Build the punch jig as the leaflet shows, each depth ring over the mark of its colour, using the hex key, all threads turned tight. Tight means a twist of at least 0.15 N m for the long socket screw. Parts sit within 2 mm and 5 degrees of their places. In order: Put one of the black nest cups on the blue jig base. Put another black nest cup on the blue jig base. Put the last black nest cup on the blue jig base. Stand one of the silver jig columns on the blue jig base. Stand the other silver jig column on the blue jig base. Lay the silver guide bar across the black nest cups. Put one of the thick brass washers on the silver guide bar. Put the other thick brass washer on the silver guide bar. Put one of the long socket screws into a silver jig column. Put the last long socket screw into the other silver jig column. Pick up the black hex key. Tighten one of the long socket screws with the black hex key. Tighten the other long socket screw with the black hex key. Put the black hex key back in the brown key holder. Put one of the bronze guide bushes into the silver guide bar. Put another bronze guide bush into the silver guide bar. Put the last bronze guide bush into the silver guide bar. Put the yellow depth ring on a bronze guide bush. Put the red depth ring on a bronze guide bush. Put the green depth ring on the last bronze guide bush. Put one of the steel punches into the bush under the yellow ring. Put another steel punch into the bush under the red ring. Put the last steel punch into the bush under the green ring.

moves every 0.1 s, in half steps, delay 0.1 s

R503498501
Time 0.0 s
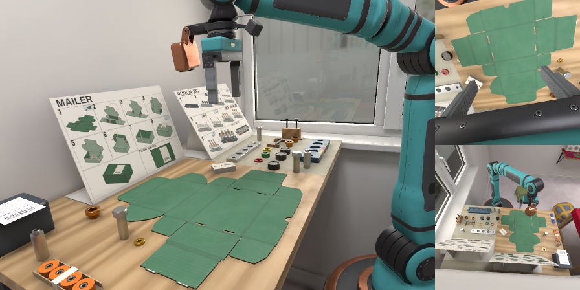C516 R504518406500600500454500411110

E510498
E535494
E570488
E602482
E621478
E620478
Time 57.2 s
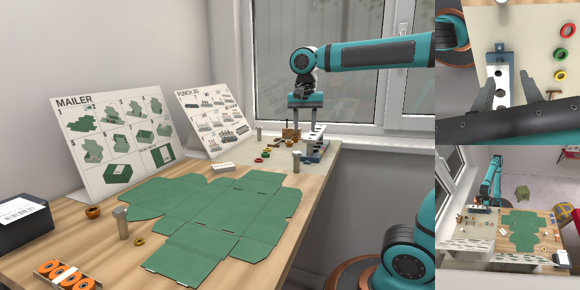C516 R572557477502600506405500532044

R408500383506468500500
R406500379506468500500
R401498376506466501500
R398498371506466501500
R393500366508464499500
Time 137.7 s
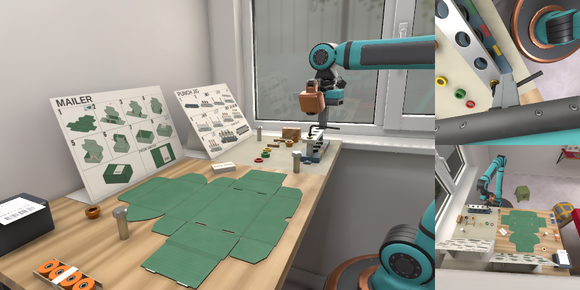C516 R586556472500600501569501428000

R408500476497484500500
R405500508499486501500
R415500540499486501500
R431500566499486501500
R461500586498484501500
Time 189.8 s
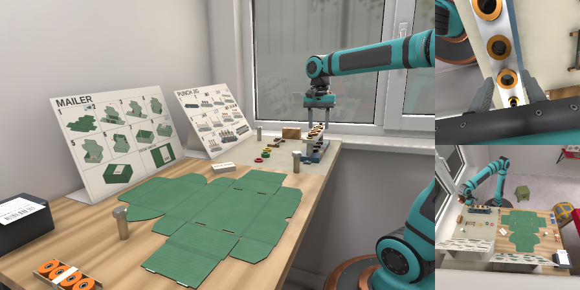C516 R596563510500600500413500549049

R428456499
R390470501
R362484500500500500506
R348496499
R343506499
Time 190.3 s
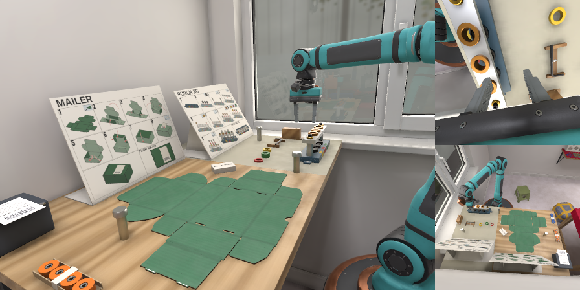C516 R580557510501600500413501549055

R345524498
R352542499
R370564498499500503500
R393578499
R430578498
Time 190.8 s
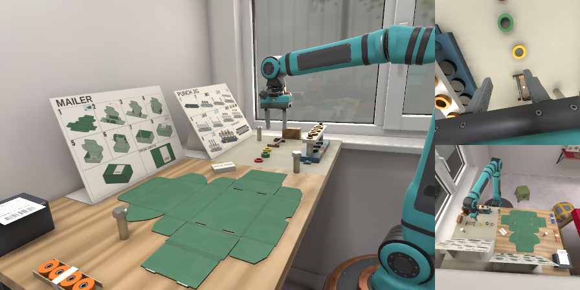C516 R555562510501600500413501549055

R460568498
R483546498
R495524499
hold
hold
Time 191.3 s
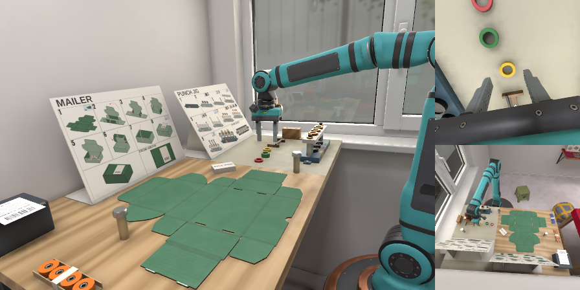C516 R546573510500600500413500549055

hold
hold
R501510497
R501524497
R501538497
R502544499
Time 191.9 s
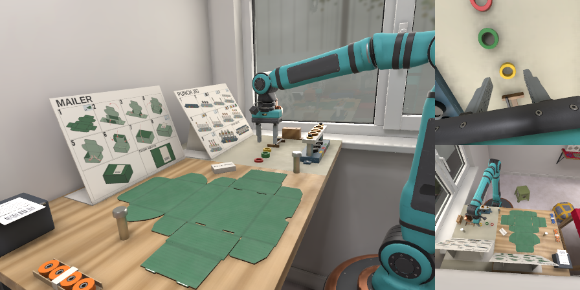C516 R545576510500600500413500549055

R502542499
R502538499
hold
hold
R501504497
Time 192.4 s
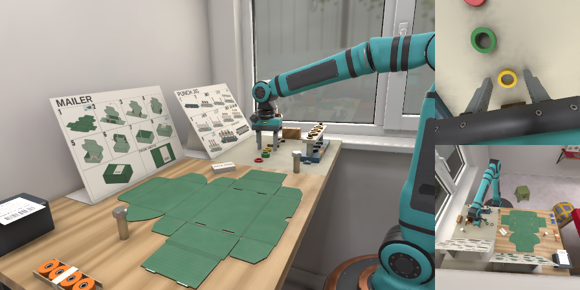C516 R545583510500600500413500549055

hold
R501500497500500500460
R502498499500500500460
R502498499500500500460
R502498499500500500466
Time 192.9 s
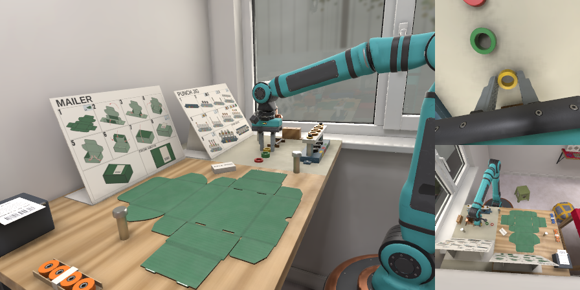C516 R545584510500600500413500549032

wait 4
R502480499
R503462498
R511436491
R523420480
R546410460
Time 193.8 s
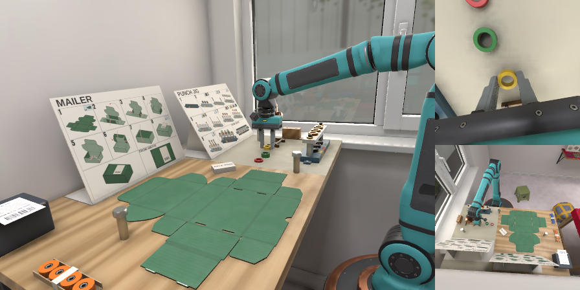C516 R546581510500600500413500549032

R570410437
R588412424
R600414417
R611426420
R621442426
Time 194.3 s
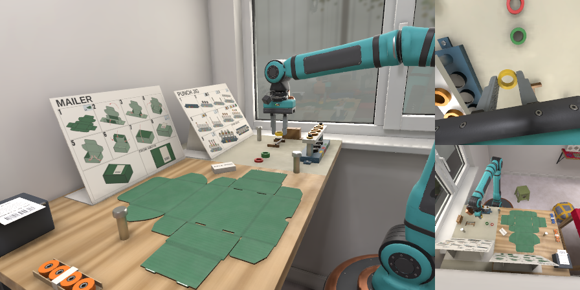C516 R558564500500600500413500549032

R625462436
R620480448
R592502464
R563520478
R533522490
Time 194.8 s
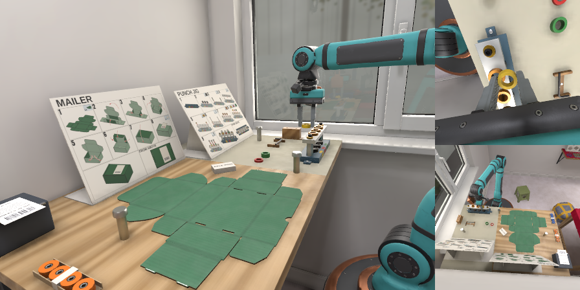C516 R579556488499600500413500549032

hold
hold
hold
hold
hold
R502502499
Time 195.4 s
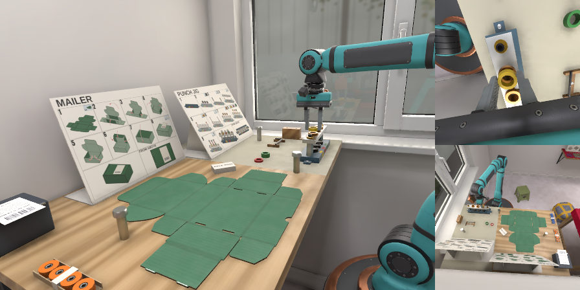C516 R583559487500600500413500549032

R502506499
R502512499
R502512499
hold
R502504499
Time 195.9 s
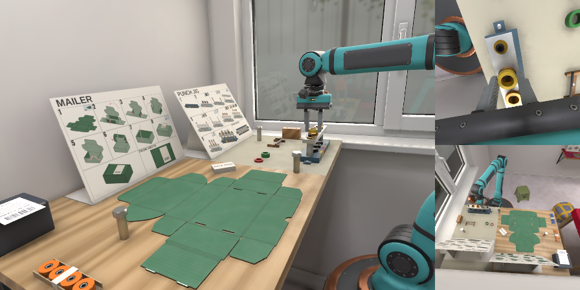C516 R583561487500600500413500549032

hold
hold
R500502500500500500515
hold
hold
R502498499
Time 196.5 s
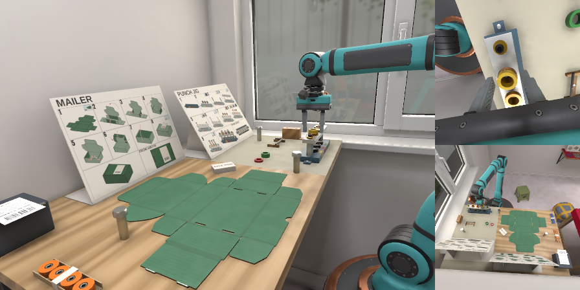C516 R583561487500600500413500549047

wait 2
R502478499
R494462494
R469452474
R437458451
R401474432
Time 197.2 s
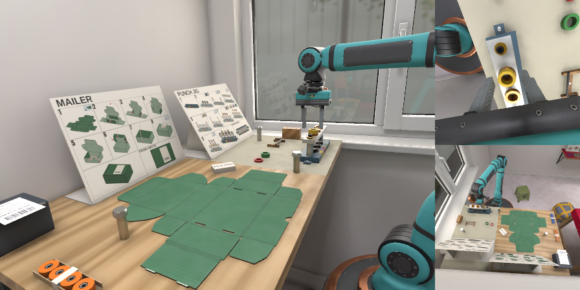C516 R581557485500600500413500549047

R378494427500500500508
R359516447
R349534473
R346550505
R349560526
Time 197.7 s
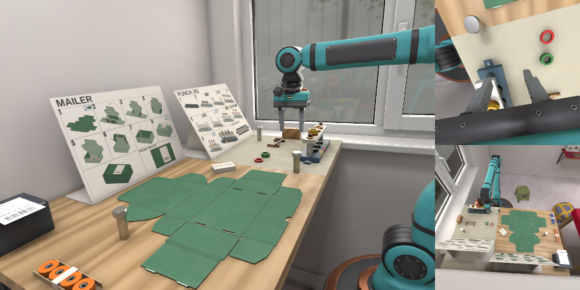C516 R561556476501600500413500549055

R363570534
R382574535
R417574524
R452566516
R478546506
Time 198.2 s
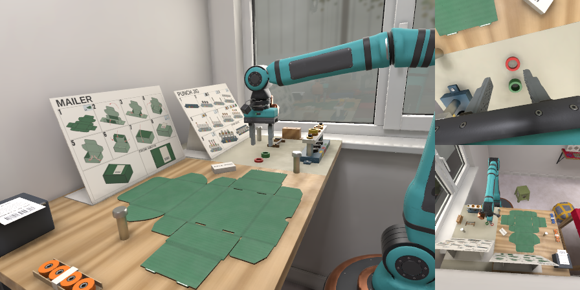C516 R535570481501600500413501549055

hold
hold
R500502500
hold
hold
hold
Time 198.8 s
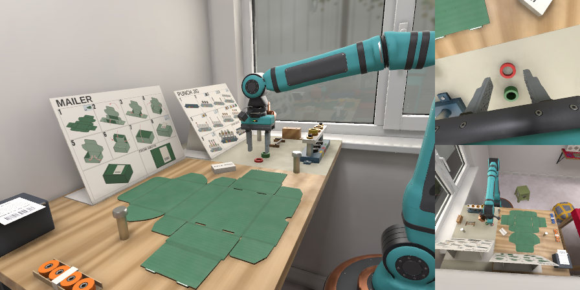C516 R533575482500600500413500549055

R502516499
R503534501
R503548501
R503550501
R502536499
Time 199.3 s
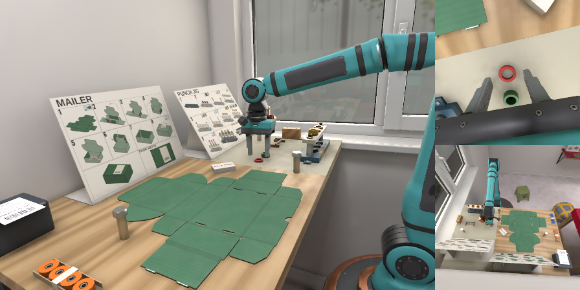C516 R533580482500600500413500549055

hold
hold
hold
hold
R502498499501500502460
R502498499501500502460
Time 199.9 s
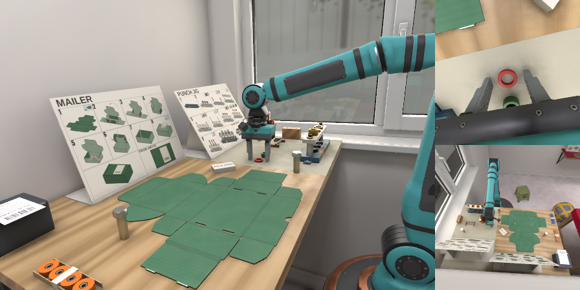C516 R533584482500600500413500549055

R502498499500500500460
R502498499500500500490
R500498500500500500490
R502498499500500500490
R502498499
hold
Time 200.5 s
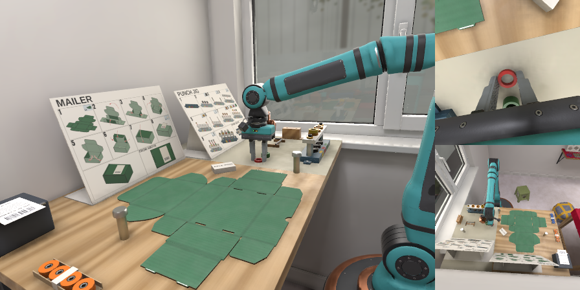C516 R533584482500600500413500549032

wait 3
R502478499
R503456501
R514426504
R532404507
R556384514
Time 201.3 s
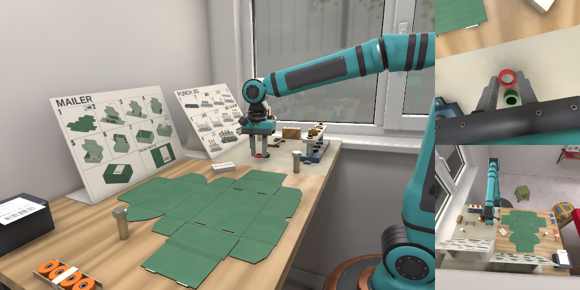C516 R533578482500600500413500549032

R582376522
R606382529
R625396534
R644424538
R656448543
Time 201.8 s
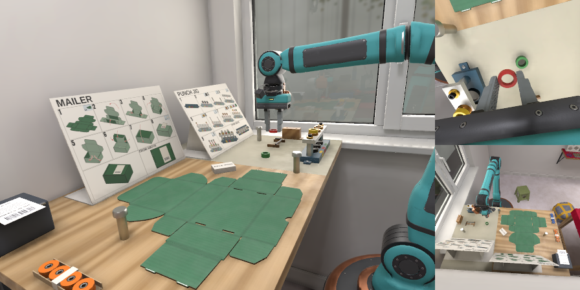C516 R550556487499600500413500549032

R664472545
R665488547
R658508543
R641522537
R603538527
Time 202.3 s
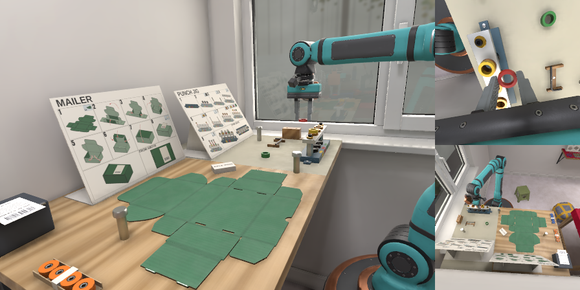C516 R579552495499600499413499549032

R564546516
R532538507
R514524504
hold
hold
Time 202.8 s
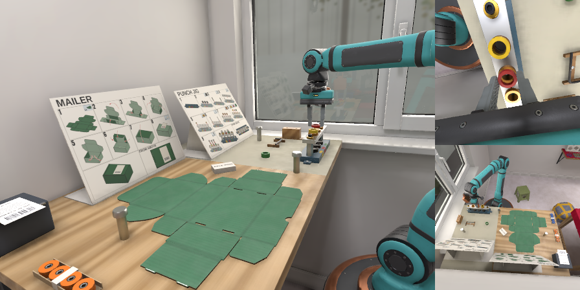C516 R590559498500600500413500549032

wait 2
R502504499
R502508499
R502512499
R502512499
R502510499
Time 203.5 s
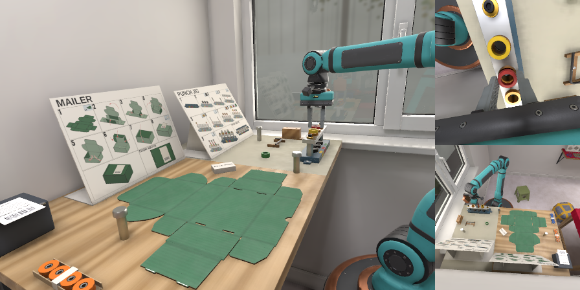C516 R590560498500600500413500549032

hold
hold
hold
R502502499500500500515
hold
hold
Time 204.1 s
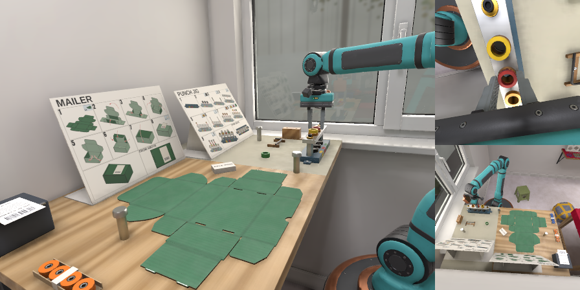C516 R590561498500600500413500549040

hold
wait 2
R500480500
R495462499
R468444497
R436440493
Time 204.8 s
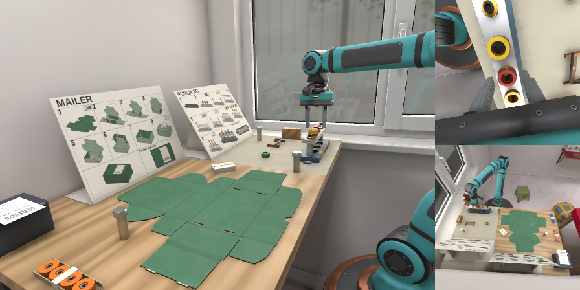C516 R589559498500600500413500549047

R397454490
R368472486500500500508
R348494483
R342510482
R345536483
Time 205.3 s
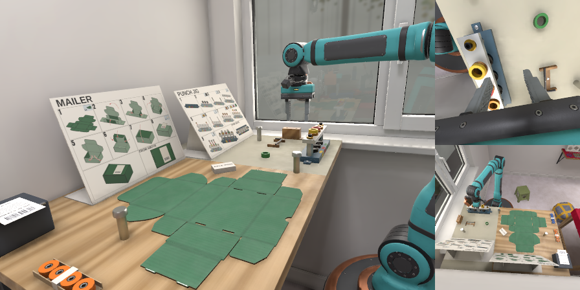C516 R569552496501600500413500550055

R357560483
R376584485
R403596487
R435590491
R465576495
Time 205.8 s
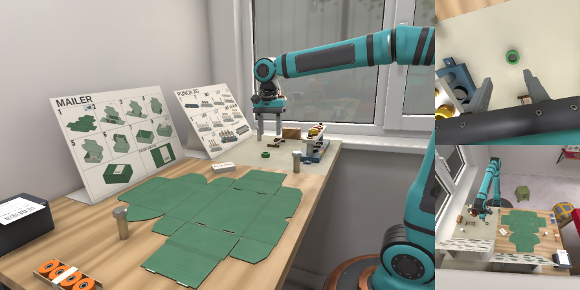C516 R544565494501600500413501549055

R486550496
hold
hold
hold
hold
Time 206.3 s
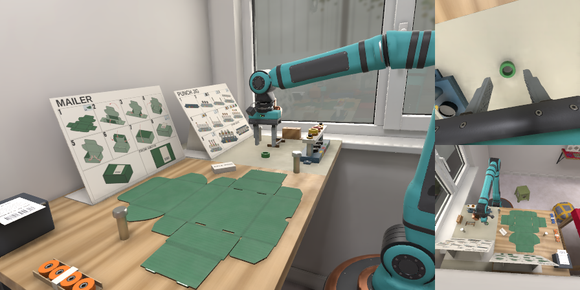C516 R541573493500600500413500550055

hold
R502510499
R502522499
R502536499
R500542500
R502542499
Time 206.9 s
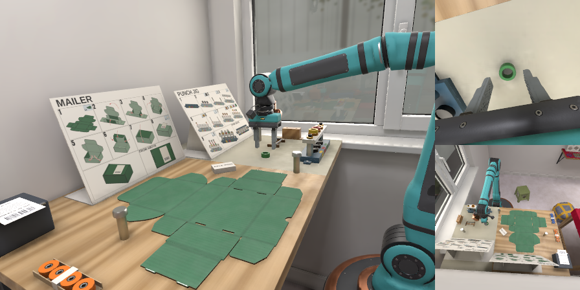C516 R541577493500600500413500550055

R502538499
R502524499
hold
hold
hold
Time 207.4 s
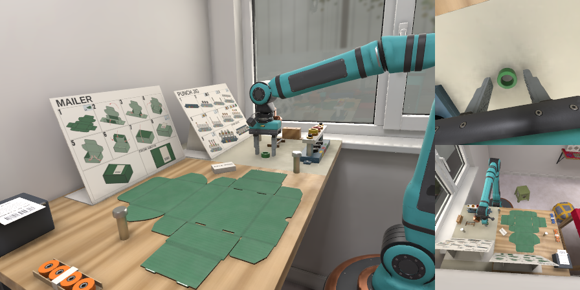C516 R541583494500600500413500550055

R502498499500500500460
R502498499500500500460
R502498499500500500460
R502498499500500500468
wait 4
R502480499
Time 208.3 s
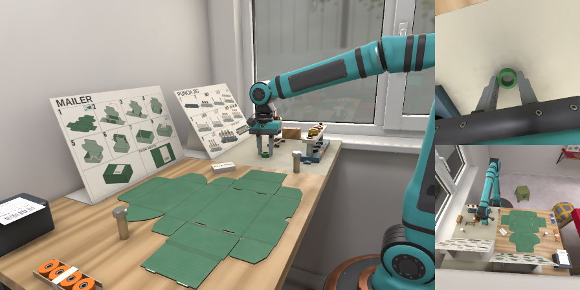C516 R541583494500600500413500550032

R502458499
R513428502
R529404506
R554384513
R578376520
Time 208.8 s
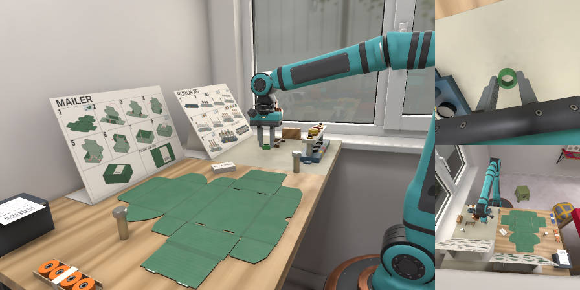C516 R543573494500600500413500550032

R602380529
R621394534
R640422540500500500500
R653448542
R661472544
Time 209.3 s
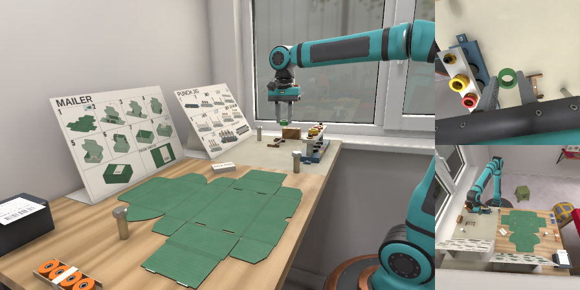C516 R563553500499600500413500550032

R662490546
R654508543
R637524539
R600538526
R562546515
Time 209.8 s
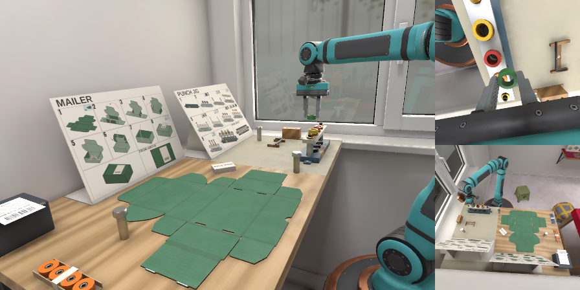C516 R591552508499600499413499550032

R532538507
hold
hold
hold
hold
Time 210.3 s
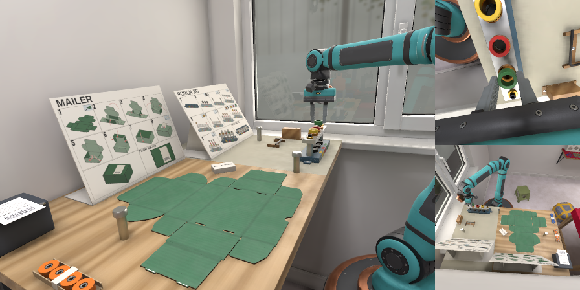C516 R596558510500600500413500550032

hold
R502504499
R502508499
R502512499
R502512499
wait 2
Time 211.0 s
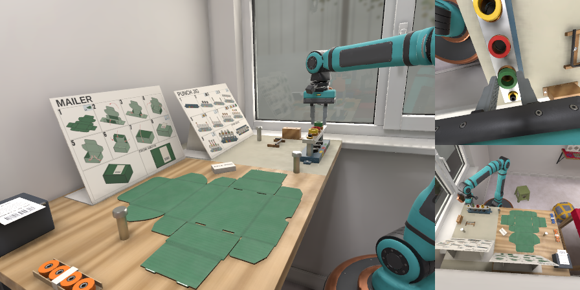C516 R596560510500600500413500550032

hold
R502502499500500500515
hold
hold
hold
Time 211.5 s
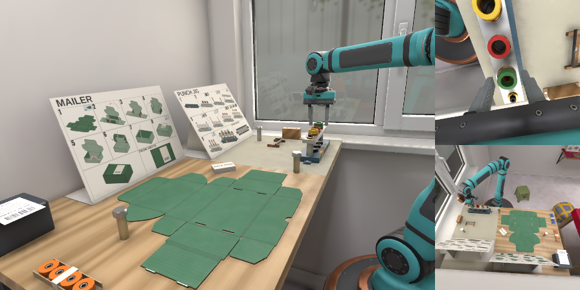C516 R596560510500600500413500550047

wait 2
R501478497
R498460492
R481444467
R463444436
R441458400
R425476377500500500505
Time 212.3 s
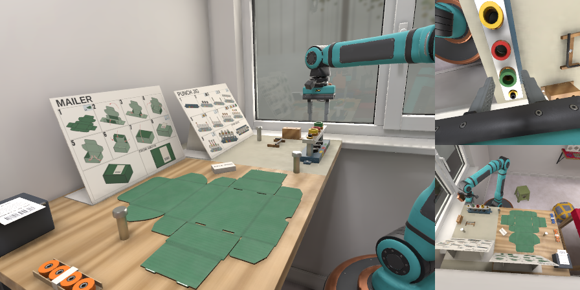C516 R594554506500600500413500550047

R417490368
R415496364
R418498365
R418498365
R418500365
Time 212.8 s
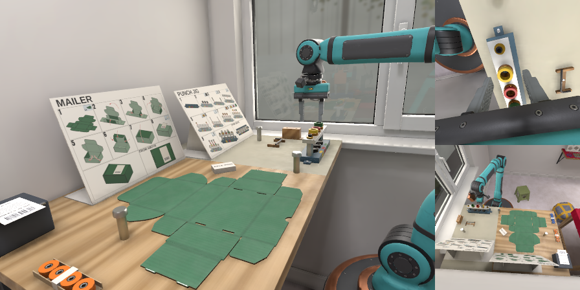C516 R581551486501600501413500550052

R416500366
R418506369
R424520375
R436536396
R456548428
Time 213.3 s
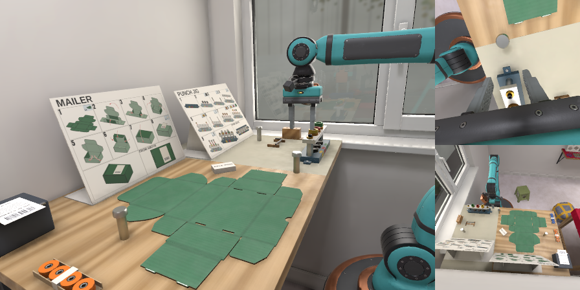C516 R564552459501600501413500550052

R477548460
R490534483
R498518492
hold
hold
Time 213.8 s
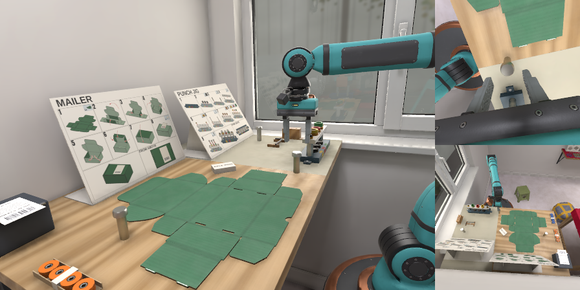C516 R558559450500600500413500550052

hold
R502512499
R502526499
R502540499
R502548499
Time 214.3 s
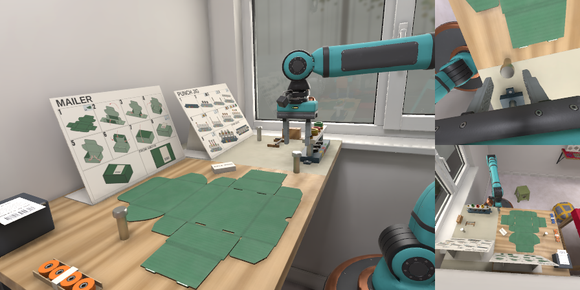C516 R558561450500600500413500550052

R502546499
R502540499
R502526499
hold
hold
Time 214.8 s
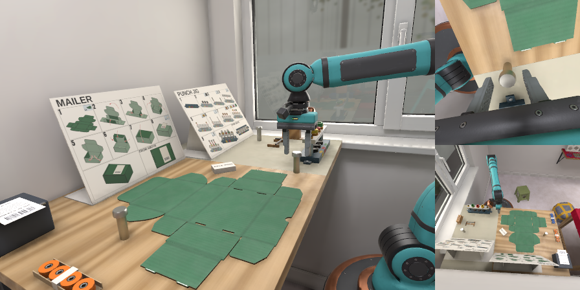C516 R558570450500600500413500550052

hold
R503500501500498500460
R502498499500498500460
R502498499500500500460
R502498499500500500470
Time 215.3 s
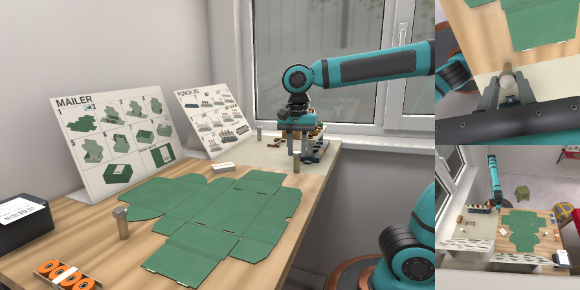C516 R558570450500600500413500549029

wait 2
R502478499
R502452499
R500416500
R504388502
R511370515
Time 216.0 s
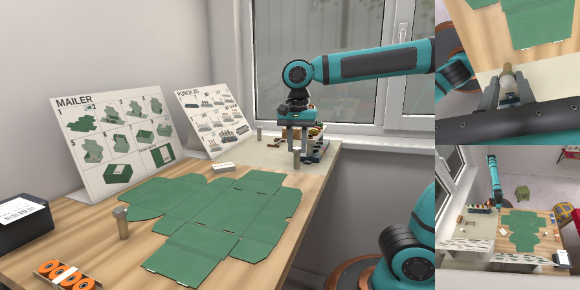C516 R558565450500600500413500549029

R525370532
R545394564
R566424592
R580452613500500500500
R586470624
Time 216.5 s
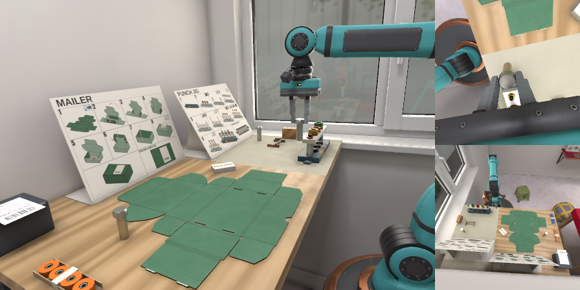C516 R563544457500600499413500549029

R588480627
R588484627
R579494612
R562510585
R539520554
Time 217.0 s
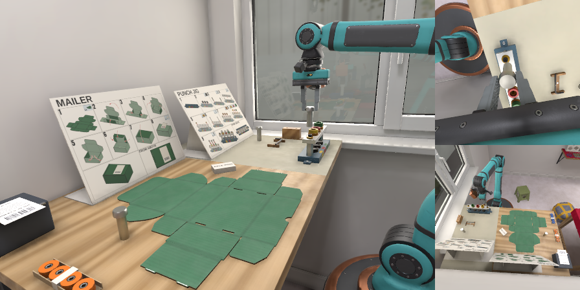C516 R578540480499600499413500549029

R522518527
hold
hold
hold
hold
